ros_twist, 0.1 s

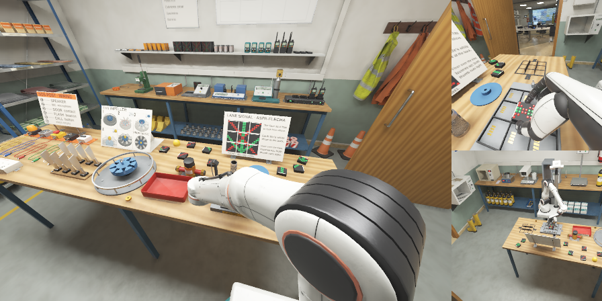R 503 201 54, 61 0 -79, 0 -100 0, 31, tips 21 29 177, 21 101 177, 9 63 89, -15 60 80, -31 59 73. Base. Camera 25 178 655, 79 18 -59, 23 -97 0

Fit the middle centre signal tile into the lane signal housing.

twist: {linear: {x: -0.003, y: 0.000, z: -0.006}, angular: {x: 0.00, y: 0.00, z: 0.00}}
gripper: {position: 0.016}
thumb: {thumb_x: 0.000, thumb_y: 0.000, thumb_z: 0.000}
index: {index_x: 0.000, index_y: 0.000, index_z: 0.000}
middle: {middle_x: 0.000, middle_y: 0.000, middle_z: 0.000}
ring: {ring_x: 0.000, ring_y: 0.000, ring_z: 0.000}
little: {little_x: 0.000, little_y: 0.000, little_z: 0.000}
cmd_vel: {linear: {x: 0.000, y: 0.000}, angular: {z: 0.00}}
